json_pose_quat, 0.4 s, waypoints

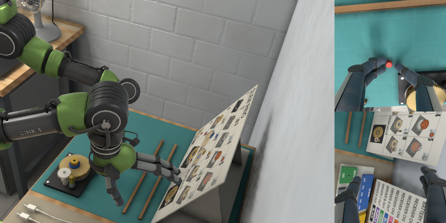R 639 -47 227, 59 19 -78, 75 23 62, 126, tips 0 -75 146, 12 74 147, -12 74 147. L 478 188 18, 0 0 -100, -26 -97 0, 18, tips 0 18 145, 12 -17 146, -12 -17 146. Camera 736 -551 854, -11 77 -62, 97 23 11
{"right": {"position": [0.639, -0.047, 0.227], "rotation": [0.193, 0.558, 0.761, 0.268], "gripper": 0.126, "thumb": [0.000, -0.075, 0.146], "index": [0.012, 0.074, 0.147], "middle": [-0.012, 0.074, 0.147]}, "left": {"position": [0.478, 0.188, 0.018], "rotation": [0.001, -0.991, 0.130, 0.000], "gripper": 0.018, "thumb": [0.000, 0.018, 0.145], "index": [0.012, -0.017, 0.146], "middle": [-0.012, -0.017, 0.146]}}

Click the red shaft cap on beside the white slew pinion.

{"left": {"position": [0.478, 0.189, 0.017], "rotation": [-0.001, -0.991, 0.130, 0.000], "gripper": 0.009, "thumb": [0.000, 0.014, 0.145], "index": [0.012, -0.013, 0.146], "middle": [-0.012, -0.013, 0.146]}}
